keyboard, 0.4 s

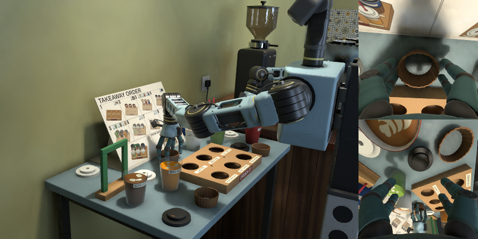R 286 484 1554, -31 94 -16, 47 1 -88, 87, tips 19 -51 131, 19 52 131, -19 52 131, -19 -52 131. L -17 581 1388, 0 100 0, 50 0 87, 87, tips 19 51 131, 19 -51 131, -19 -51 132, -19 51 132. Base. Camera 612, 1 30 95, 100 -4 0

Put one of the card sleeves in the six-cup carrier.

L> a1
